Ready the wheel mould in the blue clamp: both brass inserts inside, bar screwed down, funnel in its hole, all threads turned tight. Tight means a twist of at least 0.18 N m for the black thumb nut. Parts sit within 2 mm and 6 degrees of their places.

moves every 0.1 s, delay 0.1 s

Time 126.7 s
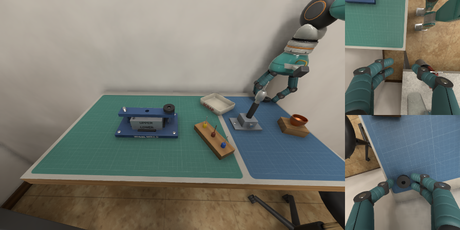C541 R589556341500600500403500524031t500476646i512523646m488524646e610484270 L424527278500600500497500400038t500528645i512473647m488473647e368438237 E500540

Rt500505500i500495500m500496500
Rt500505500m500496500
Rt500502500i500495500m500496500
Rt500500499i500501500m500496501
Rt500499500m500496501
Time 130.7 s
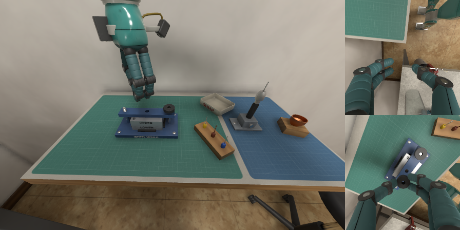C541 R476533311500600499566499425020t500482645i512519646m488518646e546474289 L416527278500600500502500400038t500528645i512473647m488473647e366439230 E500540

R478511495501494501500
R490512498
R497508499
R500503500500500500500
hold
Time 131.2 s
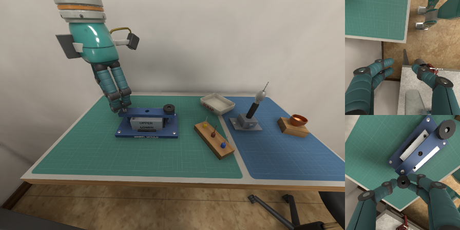C541 R467538309500600500572500430020t500482645i512519646m488518646e540477287 L416527278500600500502500400038t500528645i512473647m488473647e366439230 E500540

hold
Rt500511496i500489496
R500499500
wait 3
R501500501
R503501503
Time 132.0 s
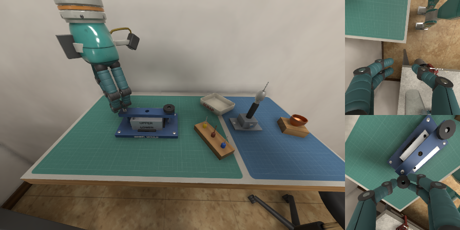C541 R467538309500600500572500431020t500481645i512518646m488518646e540476287 L416527278500600500502500400038t500528645i512473647m488473647e366439230 E500540

R503501504
R503501503
R503500503
R503500503
R503500503
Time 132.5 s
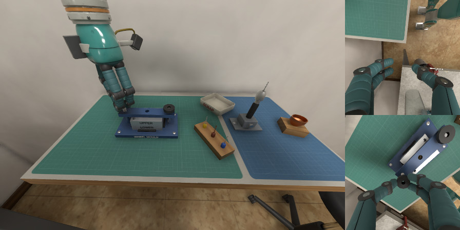C541 R469538310500600500572500430020t500481645i512518646m488518646e541477288 L416527278500600500502500400038t500528645i512473647m488473647e366439230 E500540

R502501503
R501501502
R500502500
R500503500
R500504500
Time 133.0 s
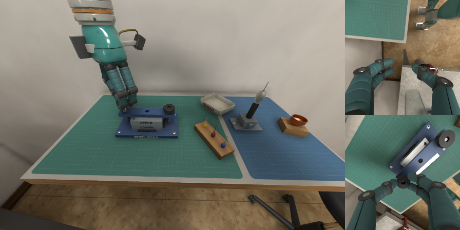C541 R470539311500600500572500430020t500481645i512518646m488518646e541477288 L416527278500600500502500400038t500528645i512473647m488473647e366439230 E500540

R500505500
R500505500
R500503500
hold
hold
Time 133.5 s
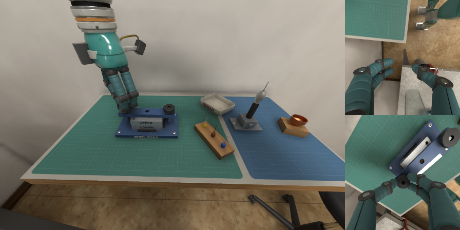C541 R470541311500600500572500431019t500481645i512518646m488518646e541478287 L416527278500600500502500400038t500528645i512473647m488473647e366439230 E500540

R501500500500514500500t500513496i500489497m500490497
R501501501500529499500t500513495i500489496
R501501501499542499500t500514495m500489496
R501501501499551499500i500489496e501502500
R502501501500555499500
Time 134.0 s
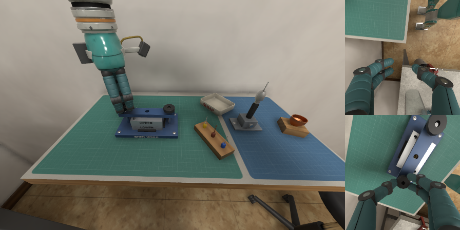C541 R470541311500600500531500405019t500481645i512517646m488518646e541479287 L416527278500600500502500400038t500528645i512473647m488473647e366439230 E500540

R502501501500555499500
R502501501499554499500
R502501501499555498500
R502501501500555498500
R502501501500555499500
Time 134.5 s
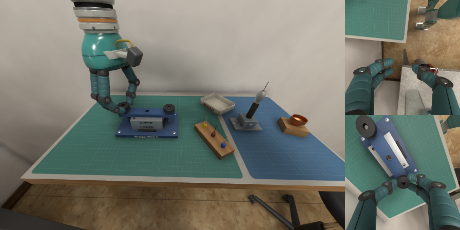C541 R470541311500600500434500425019t500482645i512518646m488518646e542483287 L416527278500600500502500400038t500528645i512473647m488473647e366439230 E500540

R502501501500555499500
R501501501499555498500
R501501501499555498500e499505498
R501501501500556499500
R501501501500556499500
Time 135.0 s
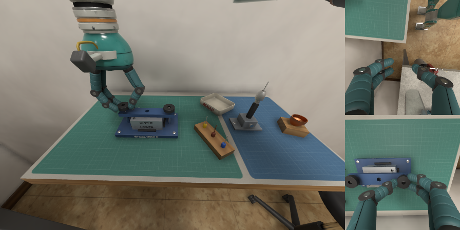C540 R470541311500600500402500518019t500482645i512518646m488518646e541486286 L416527278500600500502500400038t500528645i512473647m488473647e366439230 E500540

R501501502500555499500
R501501502500555498500
R501501502499556498500
R501501502499555499500
R502502502500555499500
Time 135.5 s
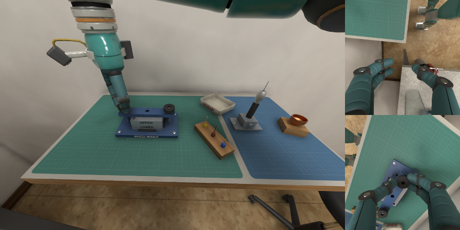C540 R470541311500600500466500594019t500481646i512517646m488517645e540492283 L416527278500600500502500400038t500528645i512473647m488473647e366439230 E500540

R501502502500556498500e497507496
R501502502499556498500m500491497
R501502502499556498500
R501502502500555498500
R501502502500554499500
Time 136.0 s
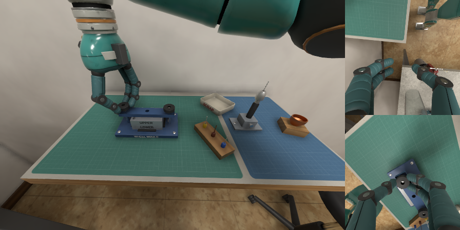C541 R470541311500600499564500577019t500480646i512516645m488516645e537496280 L416527278500600500502500400038t500528645i512473647m488473647e366439230 E500540

R501502502500555499500
R501502502500549498500
R501502502500540498500e496505496
R501502502500523499500t500515494i500491497
R501502502500508500500
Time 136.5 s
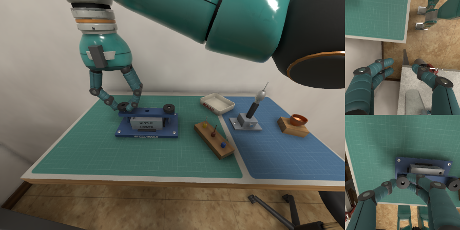C540 R470541311500600500600500504019t500480646i512516645m488517645e535500278 L416527278500600500502500400038t500528645i512473647m488473647e366439230 E500540

hold
hold
R502501502500499500500t500508498i500495499m500495499
R502500502500497500500t500499500i500499500m500499500
R501500502500492500500t500499500i500501500m500501500
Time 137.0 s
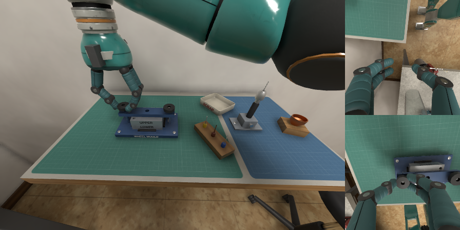C540 R470541311500600500600500499021t500480646i512517646m488517646e535500278 L416527278500600500502500400038t500528645i512473647m488473647e366439230 E500540

R501500502500485500500t500498500i500503500m500503500
R501499502501468500500t500497500i500504500m500504500
R501499501501451501500t500495499i500505500m500506500
R500499499500443501500t500496499i500505500
R500499499500442501500t500497499i500504501e507487508
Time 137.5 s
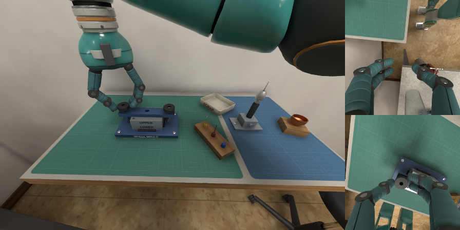C541 R470540311500600500578500562032t500474646i512522646m488523646e537497280 L416527278500600500502500400038t500528645i512473647m488473647e366439230 E500540

R501499499500442501500t500499500i500503501m500502501
R501499500500442502500t500501500
R500500500500442502500
R500500500500442501500i500501500
R500500500500442501500
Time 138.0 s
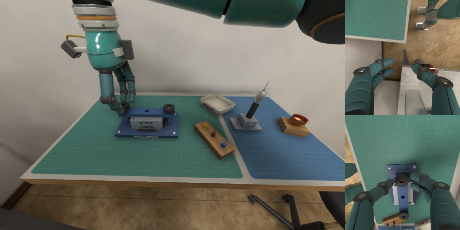C541 R470540311500600500480500598034t500474645i512525647m488525647e540491283 L416527278500600500502500400038t500528645i512473647m488473647e366439230 E500540

R500500500500442501500e504488505
R500500500500443501500
R500499500501442502500
R500500500500442502500
R500500500500441501500
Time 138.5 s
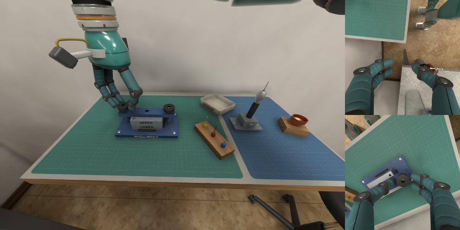C541 R470540311500600500404500527035t500474645i512525647m488525647e541486286 L416527278500600500502500400038t500528645i512473647m488473647e366439230 E500540

R500500501501442501500
R500500500501442501500e501490503
R500500500500443501500
R499500500500442501500
R499501500500442501500
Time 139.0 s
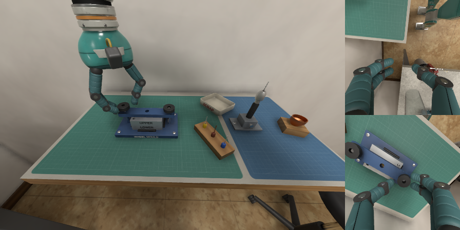C541 R471540311500600500424500435035t500474645i512525647m488525647e542482287 L416527278500600500502500400038t500528645i512473647m488473647e366439230 E500540

R500500500501441501500
R500500500500441501500
R500500500500442501500e501492502
R500500500500442502500
R500500500500443502500
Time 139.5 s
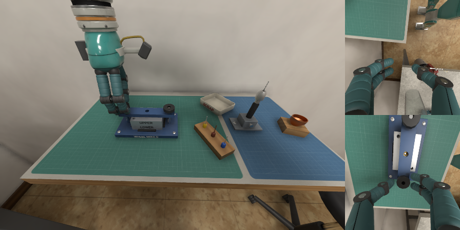C541 R470540312500600500535500406035t500474645i512525647m488525647e542478288 L416527278500600500502500400038t500528645i512473647m488473647e366439230 E500540

R499501500501449501500
R499500500501460501500
R500500499500477501500
R500500500500492500500
hold
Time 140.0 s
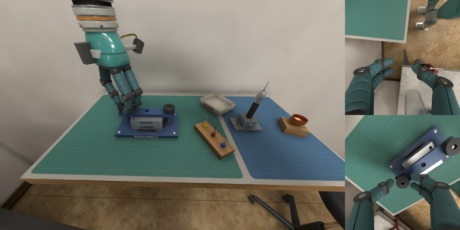C541 R470541311500600500582500442035t500474645i512525647m488525647e542478288 L416527278500600500502500400038t500528645i512473647m488473647e366439230 E500540

R500500500500500500500
Rt500504500i500496500m500495500
R500500500500501500500i500495500
R500500500500503500500t500504500i500495500m500494500
R500500500500505500500t500504500i500495500m500494500
R500500500500509500500t500504500i500495500m500499500
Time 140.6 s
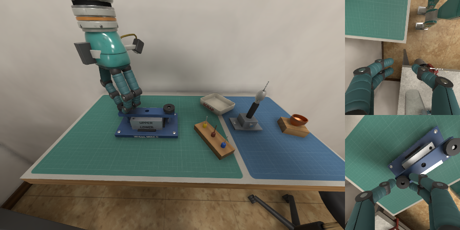C541 R470541311500600500581500441027t500477645i512521647m488521647e542478288 L416527278500600500502500400038t500528645i512473647m488473647e366439230 E500540

R500500500500521499500t500504500i500495500e499498500
R500500500499534499500t500499500i500495500
R500500500499545499500t500501500i500499500m500497499
R501500500500552499500t500507498i500495498m500492498
R500500500500555499500t500513496i500493497m500489497
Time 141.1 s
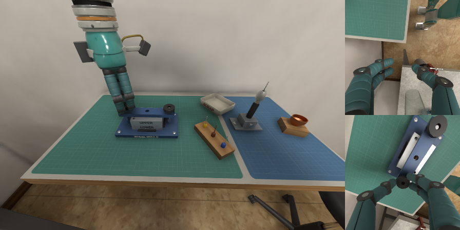C541 R470541311500600500543500410023t500478646i512517647m488521647e542478288 L416527278500600500502500400038t500528645i512473647m488473647e366439230 E500540

R500500500500556499500t500513495i500491496m500489496
R499500501499555499500t500510496i500493497m500490497
R499500501499555499500t500511496i500491497m500489497e499503499
R499500501500555499500t500512495i500490496m500488496
R499500501500555499500t500514495i500488496m500487496
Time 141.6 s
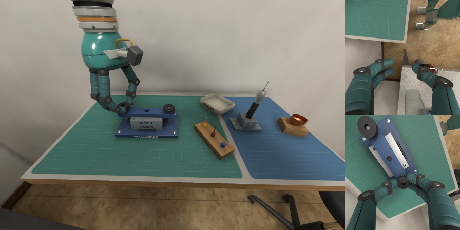C540 R471541311500600500435500424020t500481645i512517646m488519647e542482287 L416527278500600500502500400038t500528645i512473647m488473647e366439230 E500540

R499500502500555499500
R500500502500556499500
R500500503500556498500i500489496
R500500503500555498500
R501500503500556499500
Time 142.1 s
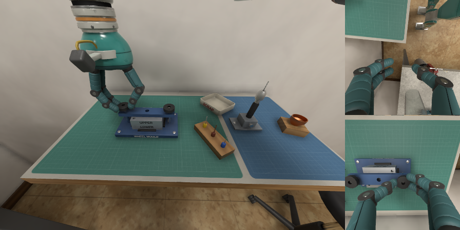C540 R470541311500600500401500517019t500481645i512516646m488518647e541486286 L416527278500600500502500400038t500528645i512473647m488473647e366439230 E500540

R501501504500556499500e500505498
R502501504500555498500
R502501504500555498500
R503501503500556499500
R503501503500557499500
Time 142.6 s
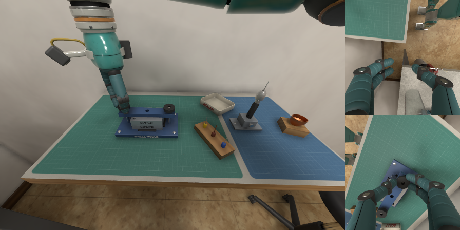C540 R470541311500600500465500594019t500480646i512515646m488518647e540491284 L416527278500600500502500400038t500528645i512473647m488473647e366439230 E500540

R503501503499556498500
R503501503499556498500
R504501502500555498500
R504501502500556498500t500516494i500491497m500490497
R503501501499556498500e497508495
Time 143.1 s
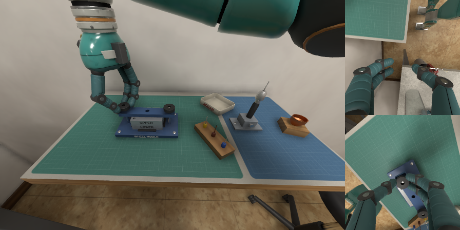C541 R470540311499600500555500583019t500480646i512515646m488517647e538495281 L416527278500600500502500400038t500528645i512473647m488473647e366439230 E500540

R503501501499555498500
R503502501500549498500
R503502501500541499500
R503501500500524499500
hold
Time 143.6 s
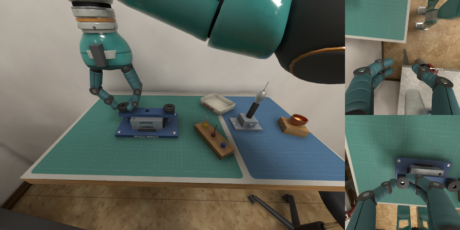C541 R470540311499600500600501500019t500480646i512515646m488517647e535500278 L416527278500600500502500400038t500528645i512473647m488473647e366439230 E500540

hold
hold
R500500500500500500500
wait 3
R502501500500499500500t500514494i500493497m500491497
R502501500500497500500t500506498i500497499m500496499
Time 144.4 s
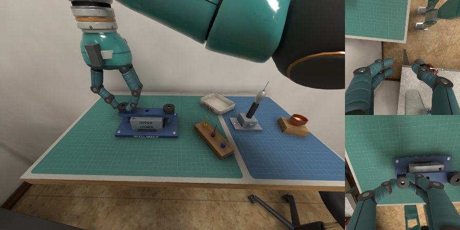C541 R470540311500600500600500497019t500480646i512515646m488518647e535500278 L416527278500600500502500400038t500528645i512473647m488473647e366439230 E500540

R502501500500493500500t500499500i500501500m500501500
R502500500500486500500t500498500i500502500m500502500
R502500500500468500500t500498500i500503500m500504500
R501500500500450500500t500497500i500505500m500505500
R500500500500443501500t500496499i500508500m500506500
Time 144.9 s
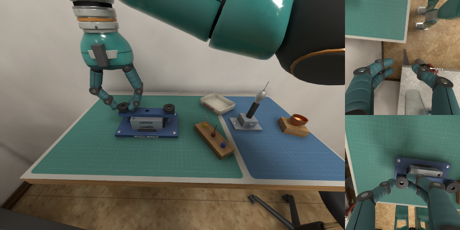C541 R470540311500600500594500534026t500476646i512517646m488520647e536498279 L416527278500600500502500400038t500528645i512473647m488473647e366439230 E500540

R500500500500442502500t500496499e507488508
R500500499500442502500
R500499500501442501500t500501500i500503501
R500499500501442501500
R500499500500442501500
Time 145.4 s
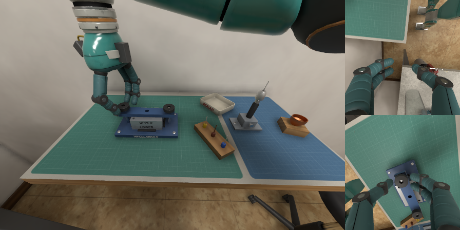C541 R470541311500600500524500597036t500472645i512524646m488525647e539493282 L416527278500600500502500400038t500528645i512473647m488473647e366439230 E500540

R500500500500442501500e504488506
R500500500500442502500
R500500500500442502500
R500499500500441501500
R500500500501442501500
